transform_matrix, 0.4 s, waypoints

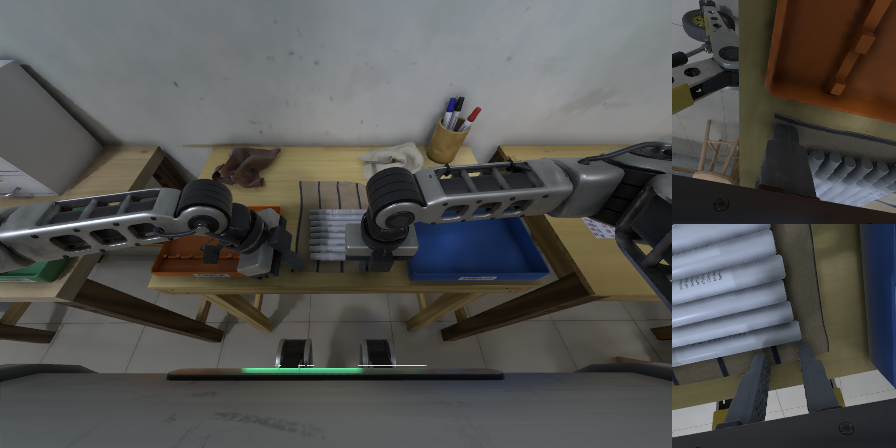R 293 -72 20, 1 0 -100, -1 -100 0, 27. L 298 79 16, 0 -46 -89, 100 -1 0, 0. Base. Head 0 56. Camera 111 0 441, 56 0 -83, 0 -100 0
right matrix: 1.000 -0.006 0.012 0.293 -0.006 -1.000 0.001 -0.072 0.012 -0.001 -1.000 0.020; gripper: 0.027
left matrix: 0.006 1.000 -0.003 0.298 0.887 -0.007 -0.462 0.079 -0.462 0.000 -0.887 0.016; gripper: 0.000
base: 0.000 0.000 0.000
head: -0.001 0.980

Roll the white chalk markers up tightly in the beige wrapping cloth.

right matrix: 1.000 -0.006 0.004 0.293 -0.006 -1.000 0.000 -0.074 0.004 0.000 -1.000 0.012
left matrix: 0.003 1.000 0.000 0.298 0.891 -0.002 -0.454 0.079 -0.454 0.001 -0.891 0.013
head: -0.003 0.978
